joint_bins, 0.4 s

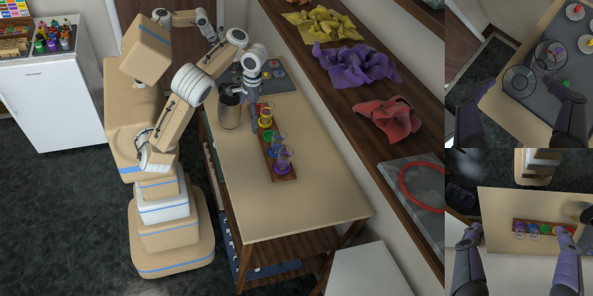R joints 157 1 -135 75 -85 72 47, 368 -180 433, 0 0 -100, 0 100 0, 126, tips 0 -74 146, 0 74 147. L joints 104 69 -110 72 -59 -13 -143, 481 651 146, 42 31 -85, 60 -80 0, 83, tips 0 50 146, 0 -49 146. Torso joints 497. Base. Camera 71 -921 1205, 17 61 -77, 97 -25 2

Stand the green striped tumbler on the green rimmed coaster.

128 128 128 128 128 128 128 255 128 128 128 128 128 128 109 129 126 128 151 128 129 168 128 128 128 128 128 128 128 128 128 128
